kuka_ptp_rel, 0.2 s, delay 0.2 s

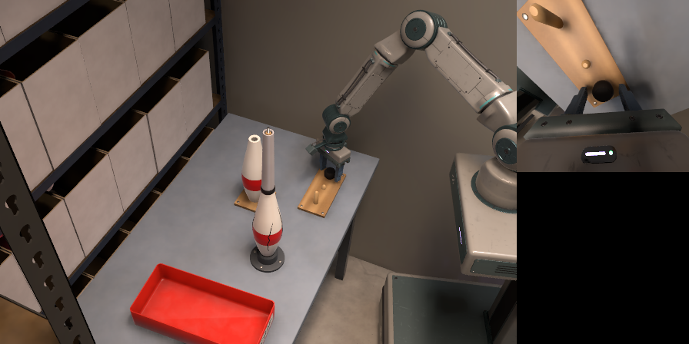R joints 52 67 30 100 -63 32 -26, 498 -239 33, 0 -1 -100, 72 -69 0, 59. Torso joints 560. Base. Camera 531 1066 1325, 11 -70 -71, -99 -15 -1

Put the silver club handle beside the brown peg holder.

PTP_REL {A1 -2.25, A2 -6.25, A3 -0.23, A4 6.08, A5 -2.47, A6 -4.12, A7 9.45}
